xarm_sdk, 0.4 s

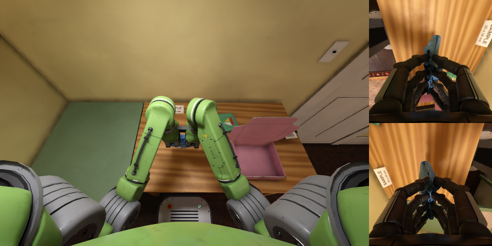R 379 -28 265, 14 9 -99, -99 0 -14, 2, tips 19 -6 146, 18 12 147, -18 6 147, -18 -7 145. L 380 46 265, 14 -9 -99, 99 0 14, 2, tips 18 9 145, 18 -9 146, -18 -6 147, -18 9 146. Base. Head 0 57. Camera 101 0 836, 54 0 -84, 0 -100 0
right.set_servo_cartesian([379.4, -28.3, 264.8, -171.9, 5.2, -89.5])
right.set_gripper_position(17)
right.move_thumb(19.0, -6.1, 146.2)
right.move_index(18.4, 12.3, 146.6)
right.move_middle(-18.4, 5.8, 147.5)
right.move_ring(-18.4, -7.3, 144.9)
left.set_servo_cartesian([380.4, 46.0, 265.4, 171.9, 4.9, 89.2])
left.set_gripper_position(11)
left.move_thumb(18.4, 9.1, 144.7)
left.move_index(18.4, -8.6, 146.1)
left.move_middle(-18.4, -5.8, 147.0)
left.move_ring(-18.4, 8.8, 146.2)
base.move(0.0, 0.0, 0.0)
head.move(0.0, 57.2)

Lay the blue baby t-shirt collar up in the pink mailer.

right.set_servo_cartesian([379.1, -28.4, 266.2, -172.0, 5.2, -89.5])
right.set_gripper_position(0)
right.move_thumb(18.6, 22.0, 128.1)
right.move_index(18.4, -27.5, 118.9)
right.move_middle(-18.4, -35.0, 116.6)
right.move_ring(-18.4, 29.4, 119.9)
left.set_servo_cartesian([380.4, 46.0, 267.5, 171.9, 4.9, 89.2])
left.set_gripper_position(0)
left.move_thumb(18.6, -15.6, 130.0)
left.move_index(18.4, 30.3, 119.4)
left.move_middle(-18.4, 34.4, 116.5)
left.move_ring(-18.4, -30.7, 118.7)
head.move(0.1, 57.2)
